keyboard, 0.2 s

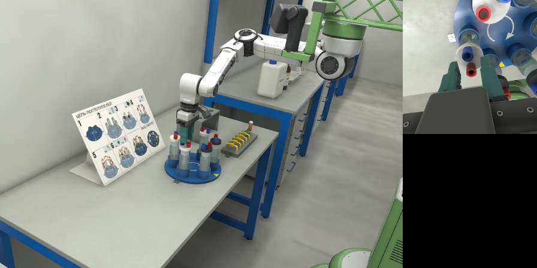R -1 602 1232, 0 100 0, 48 0 88, 32. Base. Camera 1583, 4 42 90, 100 -10 0

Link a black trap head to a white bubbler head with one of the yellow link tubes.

> d24 r21 w17 x4
